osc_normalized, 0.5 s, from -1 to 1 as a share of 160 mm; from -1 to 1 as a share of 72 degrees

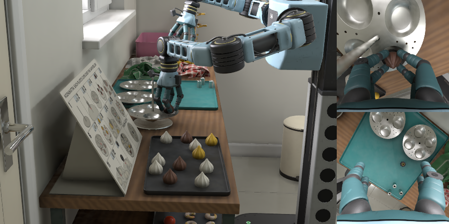R 457 -314 220, 28 19 -94, 57 -82 0, 112, tips 19 -66 131, 19 66 131, -19 66 131, -19 -66 131. L 481 132 64, 0 0 -100, -57 -82 0, 15, tips 19 16 131, 19 -15 130, -19 -16 131, -19 16 131. Base. Camera 407 1781 564, 4 -95 -30, -100 -5 1

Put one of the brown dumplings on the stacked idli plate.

[0.000, 0.000, 0.000, 0.000, 0.000, 0.000, -1.00, 0.000, 0.000, 0.000, 0.000, 0.000, 0.000, 0.000, 0.000, 0.000, 0.000, 0.000, 0.000, -0.001, -0.001, -0.002, 0.000, 0.000, 0.000, 0.50, -0.005, 0.043, 0.004, 0.000, -0.046, 0.009, 0.000, -0.039, 0.006, 0.000, 0.040, 0.008, 0.000, 0.000, 0.000]
